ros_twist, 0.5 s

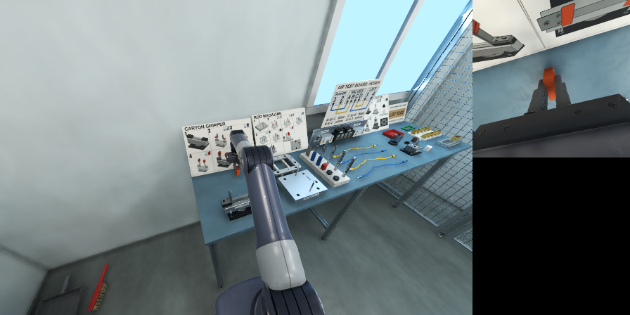R 710 -28 903, -1 0 -100, 8 -100 0, 15. Base. Camera 26 134 1550, 76 -17 -62, -22 -98 0

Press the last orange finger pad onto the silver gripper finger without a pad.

twist: {linear: {x: -0.126, y: 0.050, z: 0.159}, angular: {x: 0.00, y: 0.00, z: 0.02}}
gripper: {position: 0.000}
cmd_vel: {linear: {x: 0.000, y: 0.000}, angular: {z: 0.000}}
